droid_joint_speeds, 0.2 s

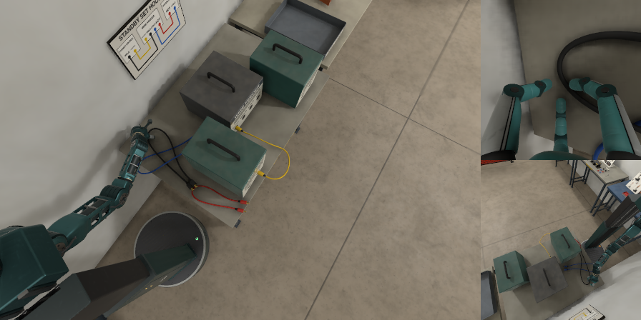R joints 52 30 54 53 -42 117, 507 -396 820, 36 -8 -93, -90 26 -36, 34, tips 0 -25 152, 22 13 152, -22 13 152. Torso joints 717. Base. Camera -278 -508 2102, 24 -16 -96, -64 -77 -3

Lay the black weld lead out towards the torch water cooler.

[-0.20, -0.30, 0.58, -0.30, -0.30, 0.42, 0.77, 0.000, 0.000, 0.000, 0.000, 0.000, 0.000, 0.000, 0.000, 0.000, 0.000, 0.000, 0.000, 0.00]
